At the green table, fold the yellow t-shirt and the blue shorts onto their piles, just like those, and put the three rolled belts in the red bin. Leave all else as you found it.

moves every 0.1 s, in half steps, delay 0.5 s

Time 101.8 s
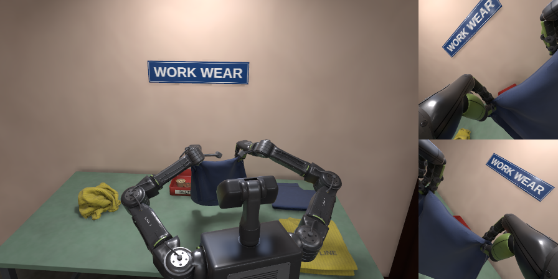C521 R542663600480587545463450578004t517532625i522551626m507551627r487547622l472549609e632662530 L491663590498587550504550414001t518467625i521451625m508451627r487453622l473452609e439660505

B515441456
B514445458
Rm498486493 B513450462
B510459469
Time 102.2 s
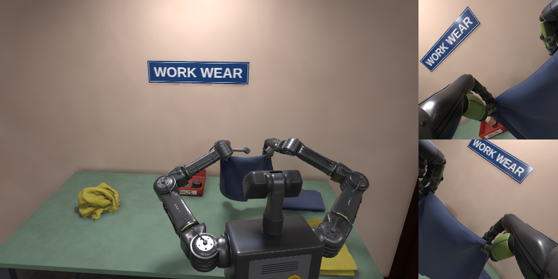C521 R583664609485587547473451582004t516532625i522551626m507551627r487547622l472549609e663661528 L531664605503587550494550414001t518467625i521451625m508451627r487453622l473452609e469660527

B508468476
Rm496487493 B506478484
B503489492
hold
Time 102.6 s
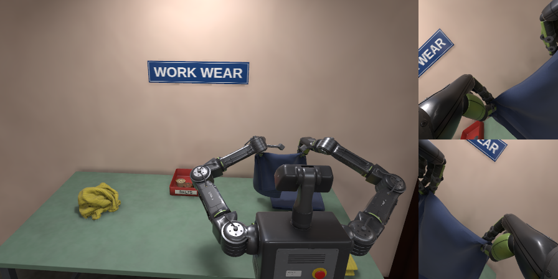C521 R628664612491587549484450585004t516532625i522551626m507552627r487547622l472549609e695661522 L576664615510587549483550415000t518467625i521451625m508452627r487453622l473452609e502660546

R493496498
hold
hold
hold
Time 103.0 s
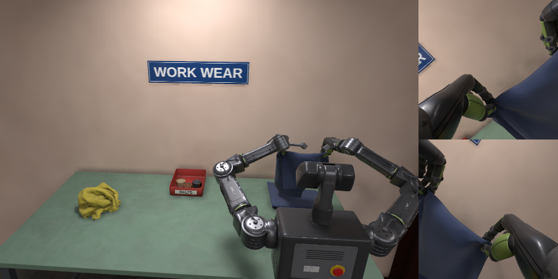C521 R650663611494587549489450586004t516532625i522551626m508551628r487547622l472549609e708661518 L599663617513587548477550416000t518467625i521451625m508452627r487453622l473452609e517660552

hold
hold
hold
hold
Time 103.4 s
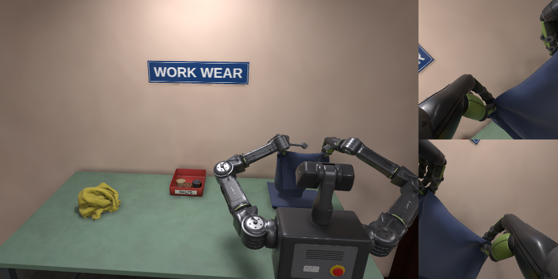C521 R649663611494587549489450586004t516532625i522551626m508551628r487547622l472549609e708661518 L597663617513587548477550416000t518467625i521451625m508452627r487453622l473452609e517660552

hold
hold
hold
hold
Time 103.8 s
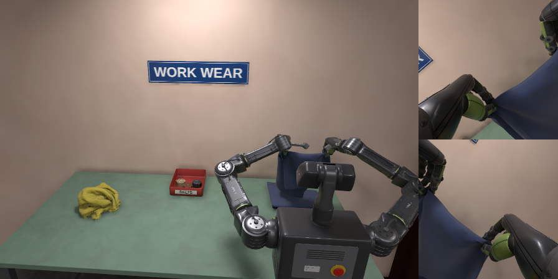C521 R650664611494587549489450586004t516532625i522551626m508551628r487547622l472549609e708661518 L599663618513587548477550416000t518467625i521451625m508452627r487453622l473452609e517660552

hold
hold
hold
hold
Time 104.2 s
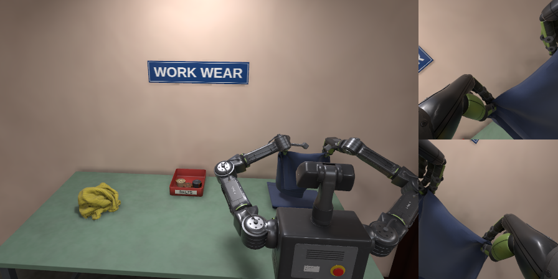C521 R650663611494587549489450586004t516532625i522551626m508551628r487547622l472549609e708661518 L598663618513587548477550416000t518467625i521451625m508452627r487453622l473452609e517660552

hold
hold
hold
hold
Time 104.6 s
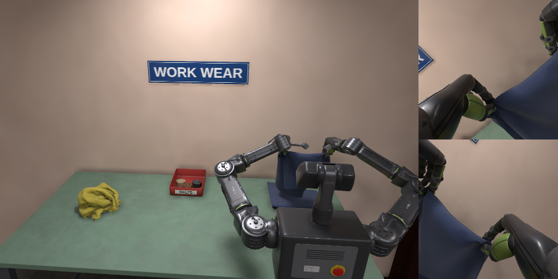C521 R650663611494587549489450586004t516532625i522551626m508551628r487547622l472549609e708661518 L598663618513587548477550416000t518467625i521451625m508452627r487453622l473452609e517660552

hold
hold
hold
hold
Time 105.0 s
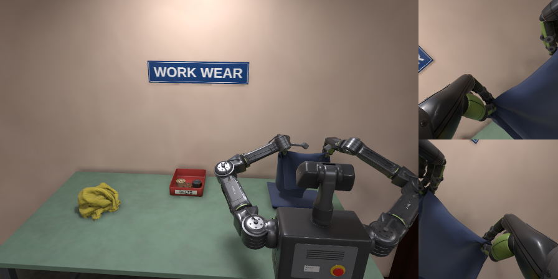C521 R650663611494587549489450586004t516532625i522551626m508551628r487547622l472549609e708661518 L598663618513587548477550416000t518467625i521451625m508452627r487453622l473452609e517660552

hold
hold
hold
hold
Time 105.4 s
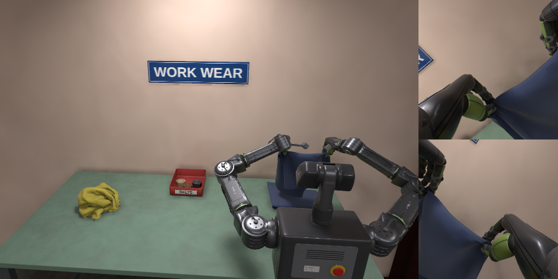C521 R650663611494587549489450586004t516532625i522551626m508551628r487547622l472549609e708661518 L598663618513587548477550416000t518467625i521451625m508452627r487453622l473452609e517660552

hold
hold
hold
hold
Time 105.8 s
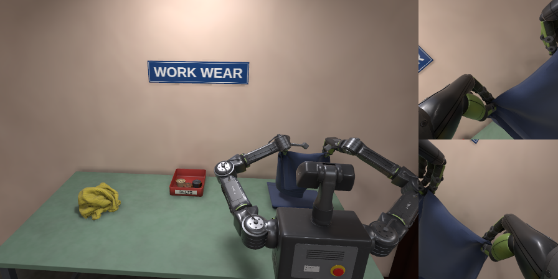C521 R650663611494587549489450586004t516532625i522551626m508551628r487547622l472549609e708661518 L598663618513587548477550416000t518467625i521451625m508452627r487453622l473452609e517660552

hold
hold
hold
hold
R498498501 L498498501
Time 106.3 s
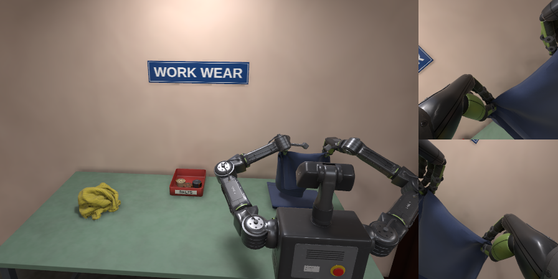C521 R650663611494587549489450586004t516532625i522551626m508551628r487547622l472549609e708661518 L598663618513587548477550416000t518467625i521451625m508452627r487453622l473452609e517660552

R499498506503500500500 L498498504502500499500
R498498510 L499498508503500500500
R499496511503500500500 L497498513504500499500
R499496514503500500500 L499498514
R498498517506500501500 L497496515503500497500
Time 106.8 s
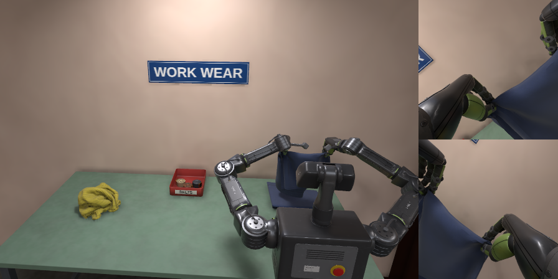C521 R650663611494587549489450586004t516532625i522551626m508551628r487547622l472549609e708661518 L598663618513587548477550416000t518467625i521451625m508452627r487453622l473452609e517660552

R497498518506500501500 L497496518506500498500
R499498521506500501500 L498498523507500499500
R499496524507500502500 L499498524506500498500
R499498527507500502500 L499496527506500498500
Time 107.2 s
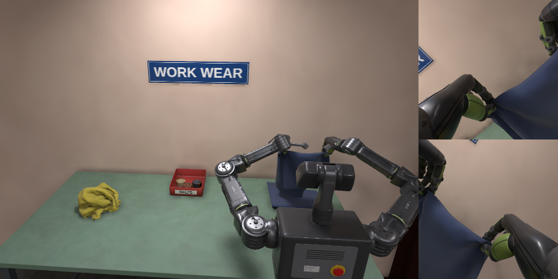C521 R650664614494586550489449585004t516532625i522551626m508551628r487547622l472549609e708662519 L599664620513586550477551417000t518467625i521451625m508451627r487453622l473452609e518661552

R499498530508500501500 L499498530506500498500
R500498531508500501500 L499498530509500498500
R500498531508500501500 L499498530509498498500
R498498533508500501500 L497498531509498498500
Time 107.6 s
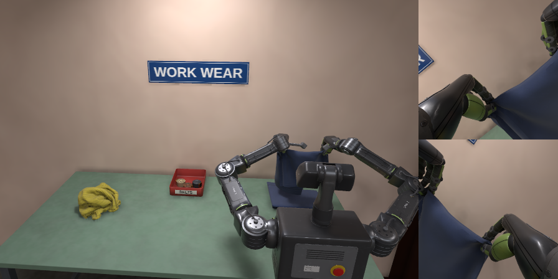C521 R650664619493584554489446583004t516532625i522551626m508551628r487547622l472549609e706663522 L598664625514584553478555419000t518467625i521451625m508451627r487453622l473452609e519663553

R500498531508500501500 L500500531509500498500
R500498531508500501500e487504513 L500500531510500497500e510506502
R500500531510500502500e487504513 L499500530509500495500
R499498530510500502500 L499498530507500496500
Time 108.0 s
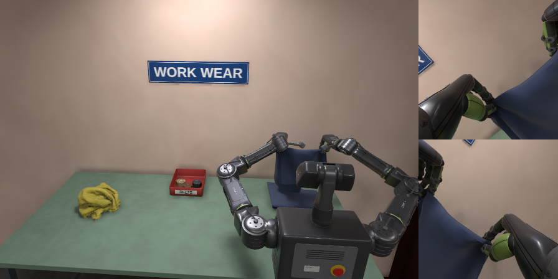C521 R650664627492581558490441580004t516532625i522551626m508551628r487547622l472549609e704665525 L599664632515581557479559422000t518467625i521451625m508451627r487453622l473452609e521665554

R499500530508500501500 L499500530509500498500
R500500528508500501500 L499500530509500498500
R500500528510500500500 L500500528509500498500
R500500528508500501500 L502500527509500498500
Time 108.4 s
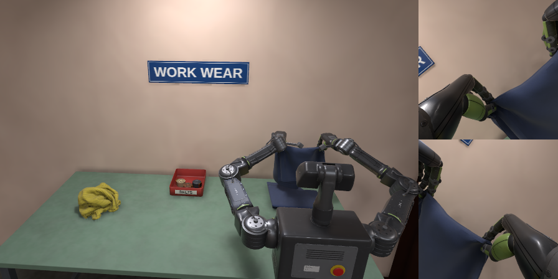C521 R651664634492577563490437577004t516532625i522551626m508552628r487547622l472549609e701666527 L599664640516577562480564426000t518467625i521451625m508451627r487453622l473452609e522666555

R501502530510500502500 L500500528509500498500
R501504530510500502500 L499502530507500496500
R500508531508500501500 L500508531507500496500
R501510533508500501500 L500512534509498498500
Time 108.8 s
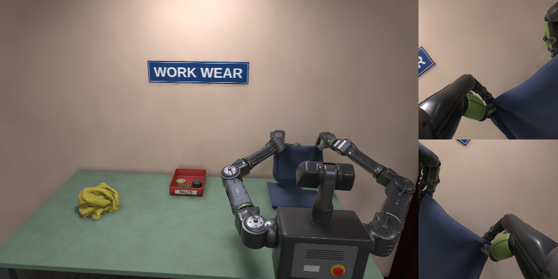C521 R651665641491574567490433573004t516532625i522551626m508552628r487547622l472549609e699668530 L599665646517574565481567429000t518466625i521451625m508451627r487453622l473452609e525667556

R500516534508500501500 L502516534509500498500
R501518533508500501500 L501518533507500496500
R502520527508500501500 L500522528507500496500
R501522523508500501500 L498520523509500498500
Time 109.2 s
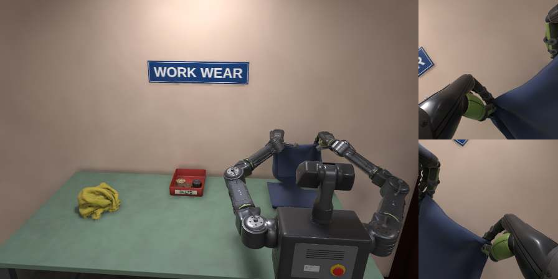C521 R652666649490569572491428569004t516532624i522551626m508552628r487547622l472549609e694671534 L599666654518570570482572433000t518466625i521451625m508451627r487453622l473452609e529671557

R500524513 L499522514507500499500
R499524506506500501500 L498522507506498498500
R499524498 L499526498
R498528494 L499528493
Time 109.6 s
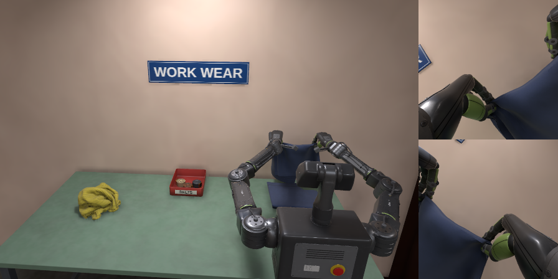C521 R652670657490565575491424565004t516532624i522551626m508552628r487547622l472549609e690675537 L600671662519566573484576437000t518466625i521451625m508451627r487453622l473452609e535675558

R498530488500502500500 L497532490498500501500e490514500
R499534486497502500500e506518498 L496534485
R497534484497500500500 L496534483497500500500
R498530481 L498532481
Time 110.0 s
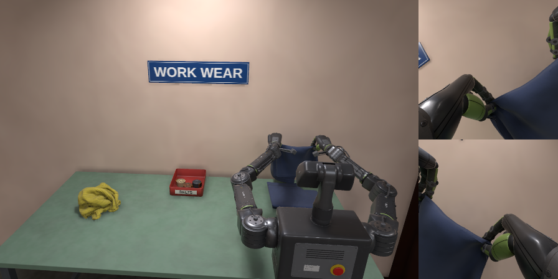C521 R652676660490562578492422562004t516532624i522551626m508552628r487547622l472549609e688681538 L600676666519562576485578440000t518466625i521451625m508451627r487453622l473452609e536680558

R498530481497500500500 L498528481497500500500
R496522480497500500500 L496524480
R497518474497500500500 L497518474497500503500
R497516471497500500500 L496518473496500501500
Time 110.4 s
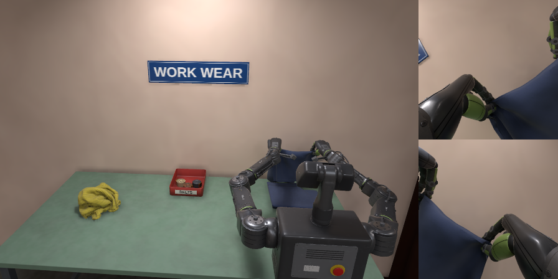C521 R652684658490563577492422562004t516532624i522551626m508552628r487547622l472549609e690686537 L600684664519563575484578439000t518466625i521451625m508451627r487453622l473452609e533683558

R496512467496500498500 L496514467496500501500
R496512464494500499500 L496514464496500501500
R496514464 L496512464496500501500
R496514464497498500500 L496514464
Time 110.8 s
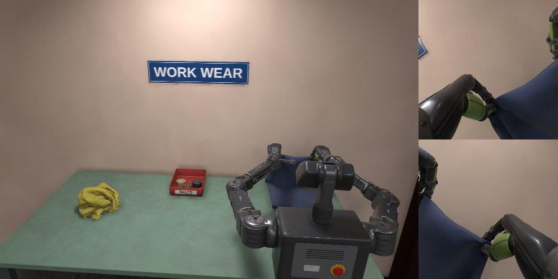C521 R652690654490564576492423564004t516532624i522551626m508552628r487547622l472549609e694691534 L600690660519564574484577438000t518466625i521451625m508451627r487453622l473452609e529687557

R495514465496498498500 L495514465496500501500
R496514467494500499500 L496516467
R495516468 L496516470496500501500e483502496
R497516471496500498500e514500489 L497518471496502501500
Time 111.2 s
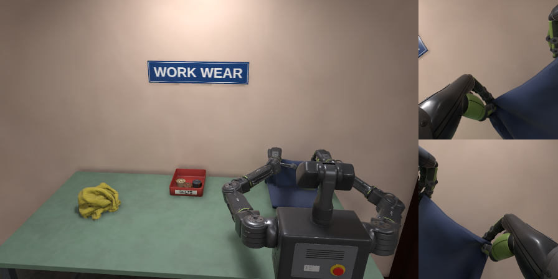C521 R651694647491567574492426566004t516532624i522551626m508552628r487547622l472549609e698693531 L599694653518567572483574435000t518466625i521451625m508451627r487453622l473452609e524690556

R497516471496500498500 L496516473496500501500
R498512473497500500500 L497516474496500501500
R497514477496500501500 L498512476
R498512478 L498512478498500501500
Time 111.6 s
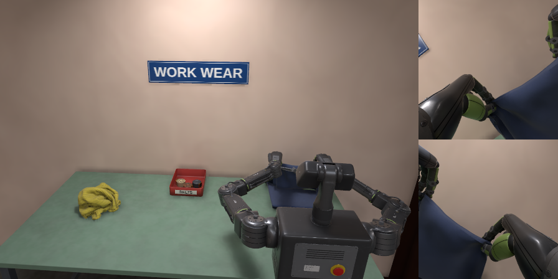C521 R651697640490569572491428568004t516532625i522551626m508552628r487547622l472549609e702696527 L599698646518569570483573433000t518466625i521451625m508451627r487453622l473452609e520692555

R496512480497500500500 L496512480496500501500
R497510484 L496510483
R499506486497500500500 L499506486
R499506486 L498506488498500501500
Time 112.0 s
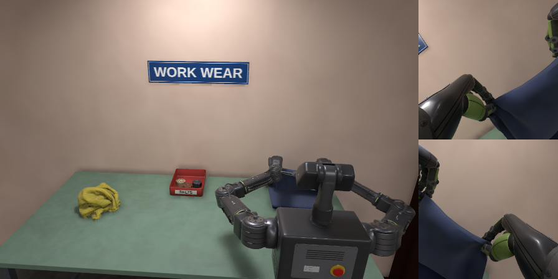C521 R650701635491571570491429570004t516532625i522551626m508552628r487547622l472549609e704696524 L598701641518571568482570431000t518466625i521451625m508451627r487453622l473452609e518694554

R498504488499498498500 L498504488
R498502491 L498504491
L498500494
R497498497
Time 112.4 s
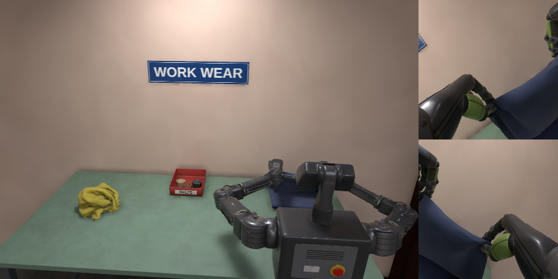C521 R650704631491572569491431572004t516532625i522551626m508552628r487547622l472549609e706697522 L598704637517572567482569430000t518466625i521451625m508451627r487453622l473452609e516695553

hold
hold
hold
hold
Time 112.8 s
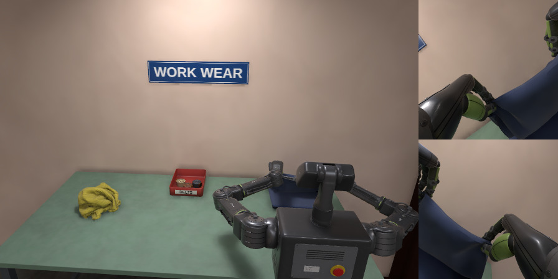C521 R650706629491573568490432572004t516532625i522551626m508551628r487547622l472549609e707698522 L598706635517573566481568429000t518466625i521451625m508451627r487453622l473452609e515696553

R498500494 L498500494
R498502491 L498504491499500498500
R497506487497500500500 L497508487497500500500
R497510484 L497508484
R498514478497502500500 L499512480497500500500
R498516476497502500500 L499516477496500501500
R497518477494500499500 L498520476496500501500e492502496
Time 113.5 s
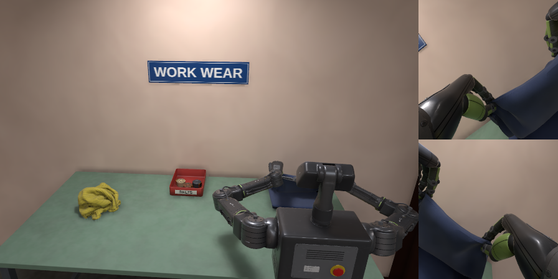C521 R650706629491573568490432572004t516532625i522551626m508551628r487547622l472549609e707698521 L598707634517573566482568429000t518466625i521451625m508451627r487453622l473452609e515696553

R497520477 L497520477496500501500
R497520477497500500500 L497520477496500501500
R498520476496500498500 L497522477496500501500
R498520476494500499500 L498520476
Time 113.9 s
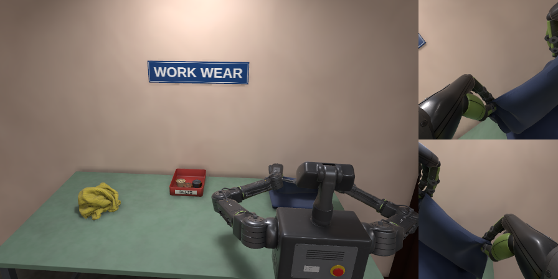C521 R650710625492575566491433574004t516532625i522551626m508551628r487547622l472549609e708700519 L598710631517575564482566427000t518466625i521451625m508451627r487453622l473452609e514698552

R497520477 L497518477496500501500
R495520478496500501500 L497520477
R495520478496500498500e506500492 L498522478496500501500
R498522478496500498500 L498522478
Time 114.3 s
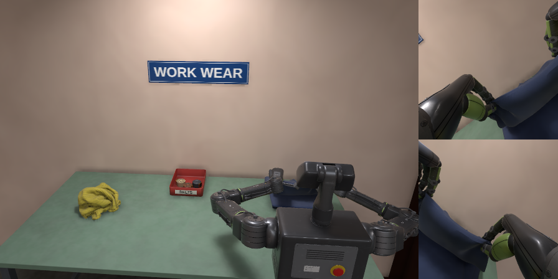C521 R649715620492577564490436576004t516532625i522550626m508551628r487547622l472549609e710701517 L597715626516577562481564425000t518466625i521451625m508451627r487453622l473452609e512699551

R498520478 L498522478497500500500
R498522478497500500500 L498522478
R496522480497500500500 L496522480497500500500
R496522480 L496524480
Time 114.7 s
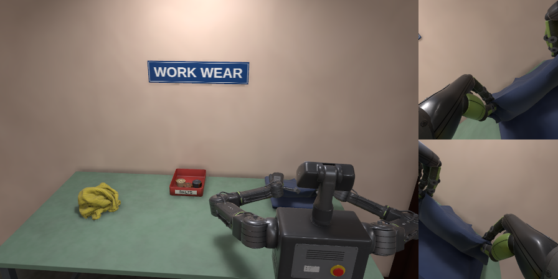C521 R649720616492579561490438578004t516532625i522550626m508551628r487547622l472549609e711702515 L597720621515579560481562424000t518466625i521451625m508451627r487453622l473452609e511702550

R498524478497500500500 L499524480498500501500e496508495
R498522478 L499524480497500503500
R496524480497498500500 L499522480
R498524481497500500500 L498524481497500500500
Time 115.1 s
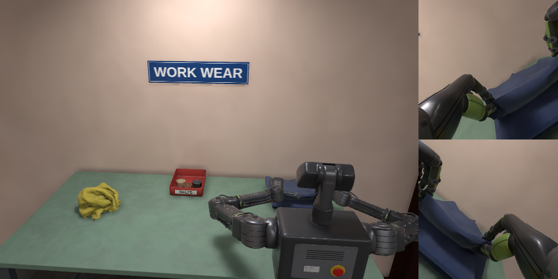C521 R648725612492580560490440579004t516532625i522550626m508551628r487547622l472549609e712704512 L597725617515580558481560423000t518466625i521451625m508451627r487453622l473452609e510705548

R496522483497500500500 L498522481497500500500
R497518484 L497520484
R499516486497500500500 L497518487
R500512490 L498514488497500500500
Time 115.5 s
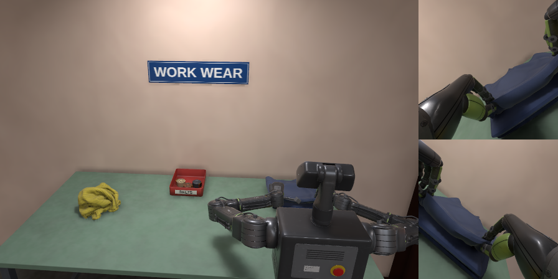C521 R648731607492581558490441580004t516532625i522550626m508551628r487547622l472549609e713706509 L596731613515581557480559422000t518466625i521451625m508451627r487453622l473452609e509707547

R499512493 L499512493
hold
hold
hold
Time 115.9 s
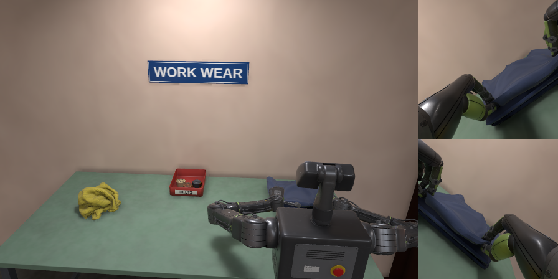C521 R648735604492582557490442581004t516532625i522550626m508551627r487547622l472549609e713708508 L596735610515581556480558421001t518467625i521451625m508451627r487453622l473452609e509710546

R497502497t503533486 L499504498t501467486l500499500
Rt502525491i498489495m497493495r499505500l499505501 L497502497t500477491i499509496m496504496r500495500l498494501
R499500498t500507498i499506500m497506498r500512501l497513501 L497500497t498495498i500493500m497492499r500488500l498485501
R500498497t499494500i499517500m497517500r499520500l499519500 Lt497508500i499484501m497483499r499480500l500479500
R500496497t500491500i499517499m498513499r500516500 L499498498t497511500i499483500m499481499r501485500l501483500
R499494498t500489500i499516498m499514498r501508499 L499494498t498513500i499483499m499485499r501491499l501491499
R499492498t500495500i500507500m500506499r501505499l502505499 L499492498501502502500t499505500i500492499m499493500r501494500l501496499
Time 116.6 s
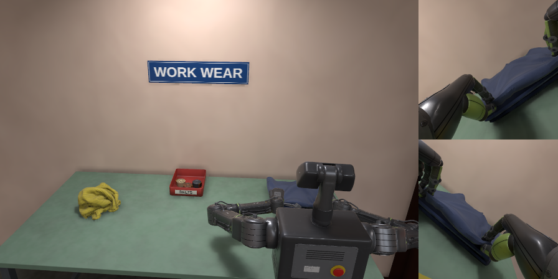C521 R648736604493582557490442581004t516531625i522550626m508551627r487547622l472549609e713709507 L596736609515582556480558421001t518467625i521451625m508451627r487453622l473451609e508710546

Rt500499500i500501500m500503500 Lt500501500i500498500m500499501r500496500
R500494497t500501500r500503500 L499494498500500500500t500499500l500499500
R499494498m500499500l500501500 Lm500501500
R499494498 L500494497
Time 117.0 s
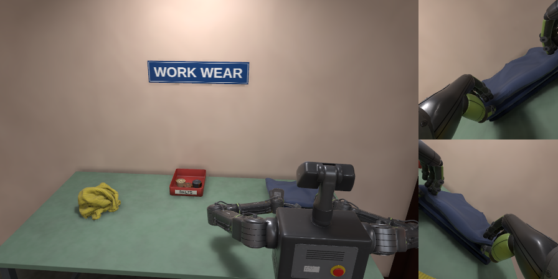C521 R648736603493582557490443581021t515528624i521564626m504565626r487565622l471566610e713709507 L596736609515582555480557420019t515471624i521437626m505436625r487435622l472432610e508710546

R499494498 L499494496
hold
hold
hold
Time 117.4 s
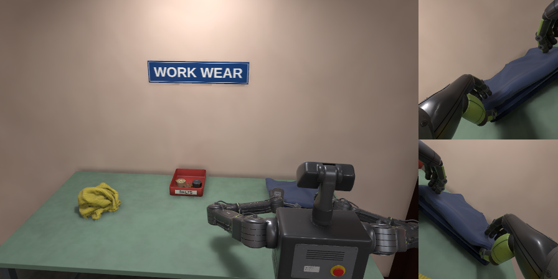C521 R648735603493582557490443581032t515524624i521570625m504570625r488569621l473571609e713708507 L596735609514582555479557421031t515476624i521430626m504430626r488430622l473428609e508710546

R497492490499498498500 L498492491
R496484483 L497486484498500501500e495488504
R496474473497500500500e512480495 L497476474e494482505
R495468465497500500500 L496468470496500501500
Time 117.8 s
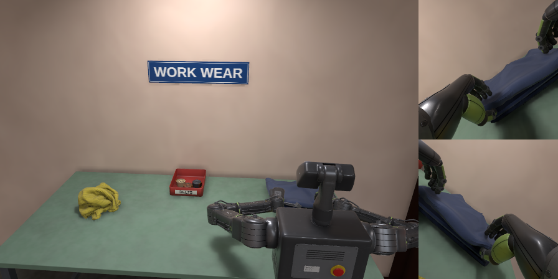C521 R648735603493582557490443581031t515524624i521570625m504570625r488570622l473572609e713708507 L596734609514582555479557421031t515476624i521430626m504430625r488430622l472428609e508710546

R499462470496500498500 L496462470494500502500
R499458480493500498500 L495458475493500504500
R504454489487500497500 L494456484490502503500
R506454495485500497500 L491454489487502503500
R507452496485500497500 L486454493485502504500
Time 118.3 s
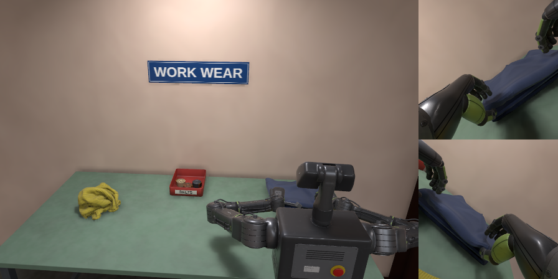C521 R647731599492583555489444582031t515524624i521570625m504570625r488570622l473572609e716705506 L596731605514583554479556420031t515476624i521430626m504430625r488430622l472428609e507707546

R507452496486500499500 L484452493485500504500e494454508
R510450497486500499500 L481450495485500504500
R513450497485500497500 L478450495485502504500
R512450495485500497500 L475450498484502503500
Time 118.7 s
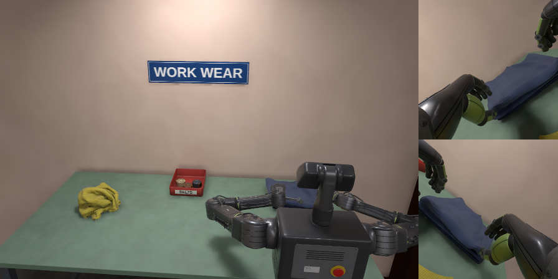C521 R648722595494587550488450586031t515524624i521569625m504570625r488570622l473572609e717698507 L595723601513586549477551417031t515476624i521430626m504430625r488430622l472428609e506701548

R515448496485500497500 L472448500485502504500
R516446497485500497500e499460508 L467446501485502504500
R517446496486500499500e498460510 L466446502485502504500
R517450496487500497500e495470509 L466448502487500503500e489466496
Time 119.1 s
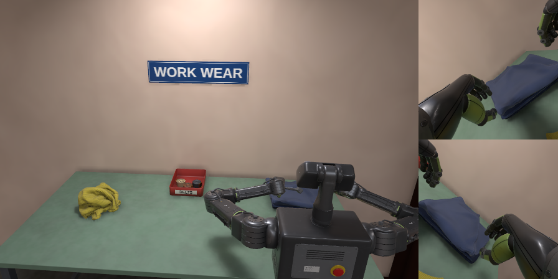C521 R650713595495592540488460591031t515524624i521569625m504570625r488570622l473572609e717691509 L591713599510592539475540412031t515476624i521430626m504430625r488430622l472428609e504692549

R516454494487500497500 L467454504487500503500e489468496
R513460497492500499500 L473460504491500502500
R507476496493500498500 L481476502494502502500
R503486497 L490488500
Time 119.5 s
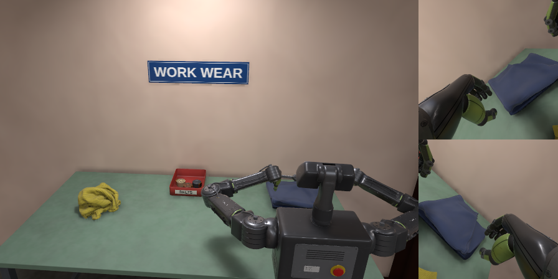C521 R654702594496596529487471595031t515524624i521569625m504570625r488570622l473572609e717683511 L585702600508596528473530408031t515476624i521430626m504430625r488430622l472428609e502684548

L496494498
hold
hold
hold
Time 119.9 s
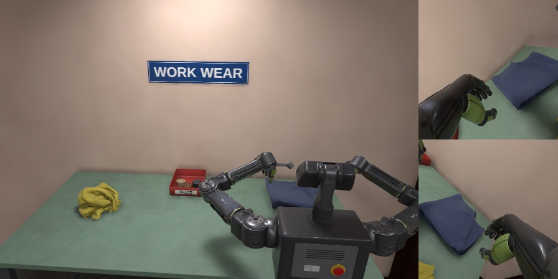C521 R657694593497598521487479597031t515524624i521569625m504570625r488570622l473572609e716678512 L579694601506598521472521406031t515476624i521430626m504430625r488430622l472428609e500679547

hold
hold
R500500500
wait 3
B500501500
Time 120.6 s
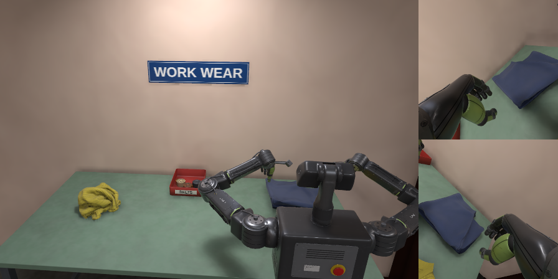C521 R658692593498598520487480597031t515524624i521569625m504570625r488570622l473572609e716678512 L578693601506598520471521406031t515476624i521430626m504430625r488430622l472428609e500679547

B500504500
B500509500
B499514500
R493496498 B499519500
B499523500
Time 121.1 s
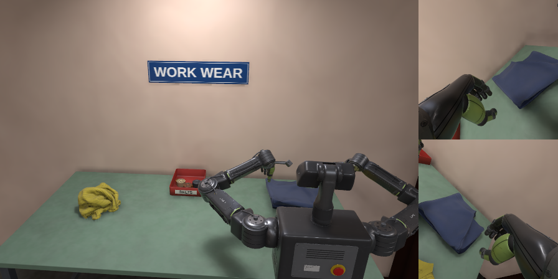C521 R658693593498598520487480597031t515524624i521569625m504570625r488570622l473572609e716678512 L578693601506598520471521406031t515476624i521430626m504430625r488430622l472428609e500679547

B499527501
B498532501
B498536500
B498540500
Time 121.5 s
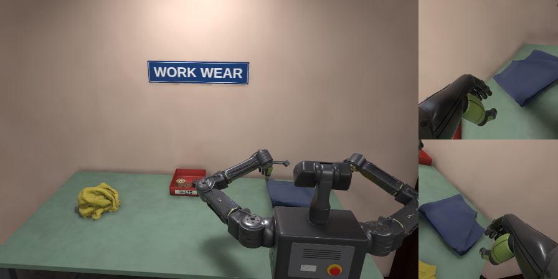C521 R652693594498598520487480597031t515524624i521569625m504570625r488570622l473572609e710678513 L573693601506598520471521406031t515476624i521430626m504430625r488430622l472428609e494679547

B499544501
B498548501
B498552500
B498555500
